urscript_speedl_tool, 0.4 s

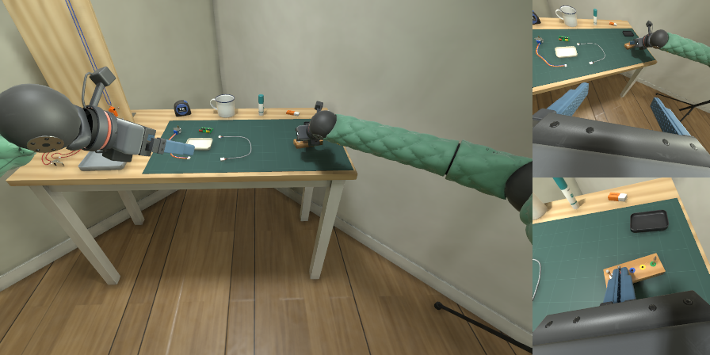R 151 533 857, -12 66 74, 99 0 17, 2. L -200 289 446, 48 59 65, 84 -8 -54, 110. Camera 577, 0 65 76, 100 0 0

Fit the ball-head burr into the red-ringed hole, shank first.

speedl(in_tool([-0.006, 0.001, 0.005, 0.00, 0.00, 0.00]), a=5) # right
rq_move(255) # right
speedl(in_tool([0.000, 0.000, 0.000, 0.00, 0.00, 0.00]), a=5) # left
rq_move(0) # left
